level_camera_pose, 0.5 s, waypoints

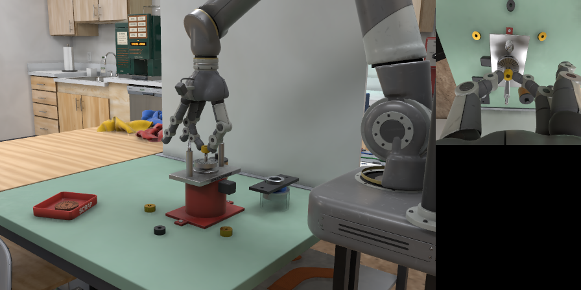R -28 230 1063, 0 100 0, -78 0 63, 16, tips 0 -21 176, 30 107 171, 0 18 177, -30 101 174. Camera 415, 0 22 98, 100 -1 0
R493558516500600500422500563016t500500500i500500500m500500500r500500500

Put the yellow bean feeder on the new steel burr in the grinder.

R493563516500600499423500564001t500509497i500502499m500487495r500507496
